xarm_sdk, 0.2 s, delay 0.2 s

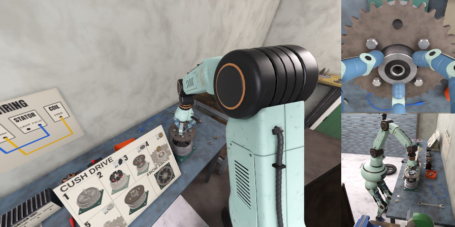R 455 -114 1034, 2 1 -100, 24 97 1, 41, tips 0 -28 146, 23 15 146, -25 15 147. Base. Camera 50 170 1534, 69 -36 -63, -46 -89 0
arm.set_servo_cartesian([454.7, -114.3, 1034.2, 179.4, 0.9, 166.1])
arm.set_gripper_position(244)
arm.move_thumb(0.0, -28.3, 145.9)
arm.move_index(23.2, 14.5, 146.2)
arm.move_middle(-25.2, 15.2, 146.6)
base.move(0.0, 0.0, 0.0)

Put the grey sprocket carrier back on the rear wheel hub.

arm.set_servo_cartesian([454.5, -113.8, 1026.2, 179.3, 1.0, 166.1])
arm.set_gripper_position(154)
arm.move_thumb(0.0, 1.6, 129.9)
arm.move_index(-12.8, -6.5, 121.2)
arm.move_middle(10.8, -9.8, 119.6)
base.move(-0.2, 0.0, 0.0)
